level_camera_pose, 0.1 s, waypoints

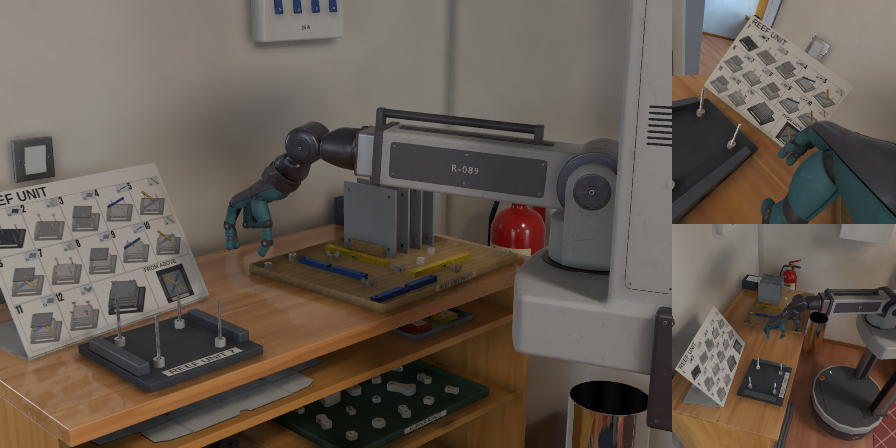R -168 467 1626, -9 99 -9, -82 -2 57, 53, tips 15 11 122, 23 80 123, 6 79 123, -8 31 78, -19 32 70. Base. Camera 627, 0 25 97, 100 1 0
R458617657491599491418498557053t500500500i500500500m500500500r500500500l500500500 B500500500

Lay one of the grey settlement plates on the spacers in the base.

R464615675490599494429498570034t500509500i500490500m500489500l501501500 B500501500
